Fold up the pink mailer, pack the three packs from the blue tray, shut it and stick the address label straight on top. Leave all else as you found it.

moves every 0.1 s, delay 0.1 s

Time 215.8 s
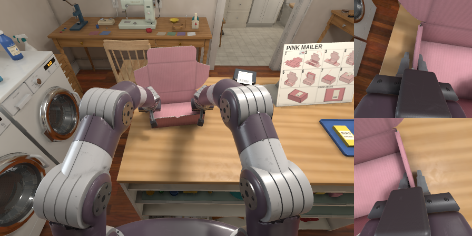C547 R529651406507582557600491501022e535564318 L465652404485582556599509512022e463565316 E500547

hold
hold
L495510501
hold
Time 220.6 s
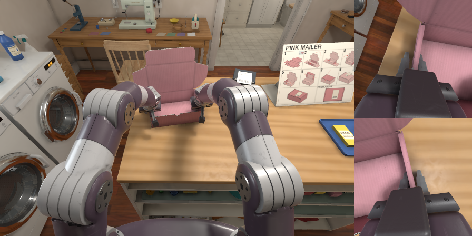C547 R527653411502583556599490511021e536567322 L463653404483583553598509519022e463566318 E500547

hold
hold
L498502502
hold
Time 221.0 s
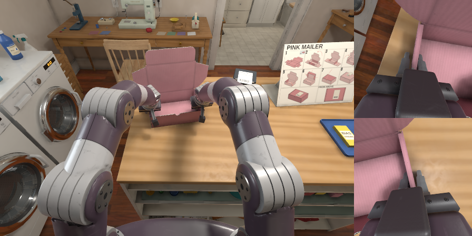C547 R527652410502583555599490511021e536566321 L464653403484584552598508518021e463565317 E500547

hold
R497501500501498504500 L501494500502500497500
R494499499501496507500 L503488499502500494500
R496499499501497505500 L503488499502500495500
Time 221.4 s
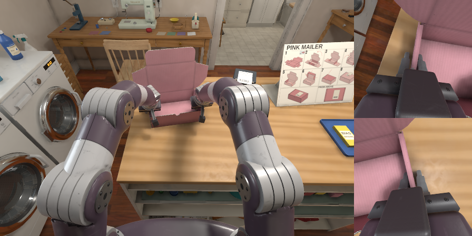C547 R526652410499583555599493512021e536566320 L464652403485584552598506518021e463565316 E500547

R499499499501498502500
hold
hold
hold
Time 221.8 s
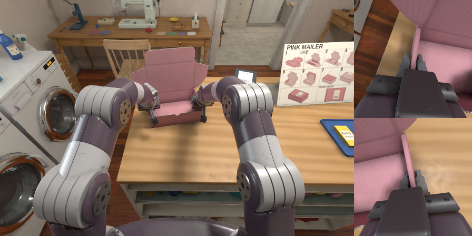C547 R526652410494583556599497516021e538565320 L465649402489584553598501518021e462562314 E500547

R500501499500500500479 L500499499500500500479
hold
hold
hold
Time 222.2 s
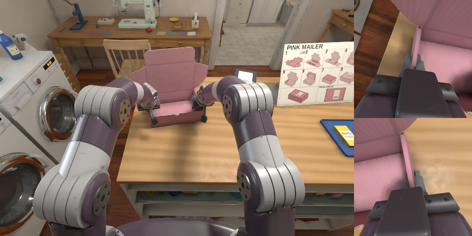C547 R525652409493583555599498517014e538565320 L465649402489584553598501518013e462562314 E500547

hold
hold
R506501490501508498500 L506500500500505500500
R511501480501513498500 L511500501500510500500
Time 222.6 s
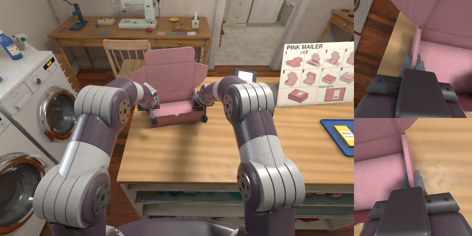C547 R525652409492583555599499517013e538564319 L465649402490584553599501517013e462562314 E500547

R512501476501515498500 L513500501501512500500
R512501479501514498500 L512500501501511500500
R508501488500509498500 L508500501501506500500
R503501496499505498523 L503500500500502500523
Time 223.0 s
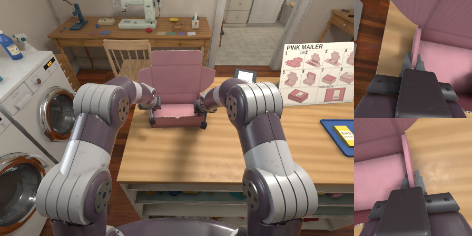C547 R530652400501582557600499501013e538560314 L469649403498584554600501501013e462562315 E500547

R501501500498502499500 L501500499499501499500
R500496499497500501500 L501496497498502498500
R500479495497499501500 L501479491497501498500
R501461490497500500500 L499461485497500499500
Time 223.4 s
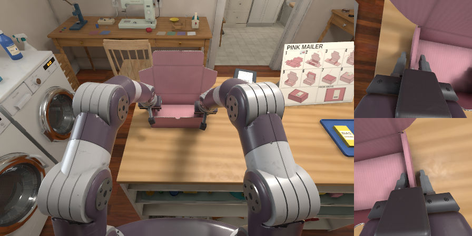C547 R530651398501584554600500498036e538559313 L470649403502585552600500498036e461561315 E500547

R505454484498500500500 L496455478497500499500
R510458480497500500500 L491459475497500500500
R521474475497500500500 L479474472497500500500
R531489470497500500500 L468489470497500500500
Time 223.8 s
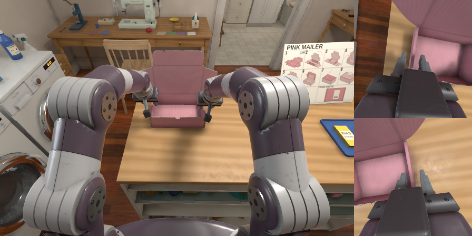C547 R534633392501586550600500499036e542548301 L467631394503587549600498498036e457549302 E500547

R535497467497500500500 L463497468497500500500
R536499465497501500500 L463498466497500500500
R537499465 L462498466497500501500
R537498465498500500500 L462499466497500501500
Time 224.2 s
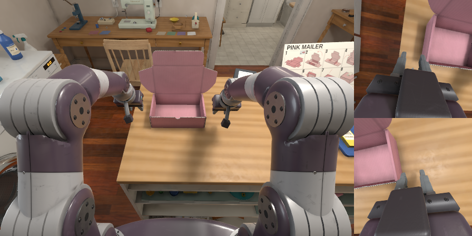C547 R549632378501588547600500498036e548542291 L452629380503589546600498497036e451543291 E500547

R537499465497500500500 L461500466497500501500
R537499466497500499500 L461499467497499500500
R537499465497500499500 L461499467497499500500
R537499465497501499500 L462499466497500501500
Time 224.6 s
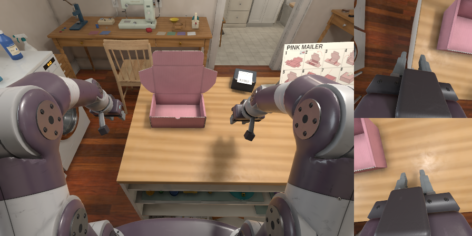C547 R564632363500589545600500499036e552539281 L435629366503590543600497498036e446540282 E500547

R537499465497501499500 L462499466497500501500
R534499468497500500500 L464499468
R521499479 L477500480
R508499492 L492500493
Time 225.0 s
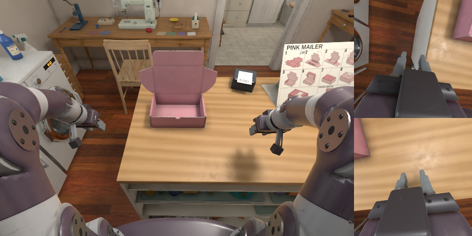C547 R577631351500591542600501499036e554538276 L421628354503591540600497497036e445539277 E500547

hold
R501500500499501499500 L500500500499500501500
hold
hold
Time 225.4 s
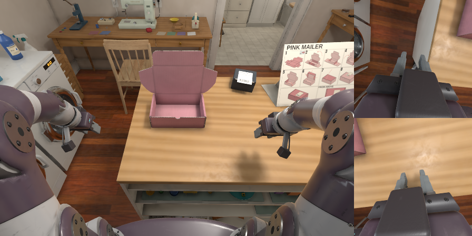C547 R579631349501591541600500498036e554538275 L419629352503592539600498498036e444539276 E500547

hold
hold
R501500499
hold
L500499499
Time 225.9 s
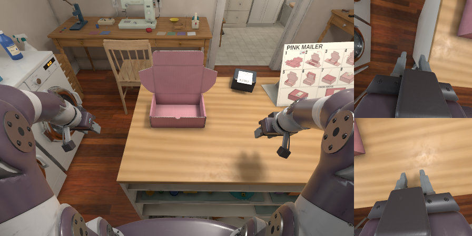C547 R580631349501591541600500498036e554538275 L419629352502592539600498498036e444539276 E500547

hold
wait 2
R500496500e501495501 L500496499e499495501
R500491500e501489501 L500490499e499490501
R500485499e500484501 L500485499e499484501
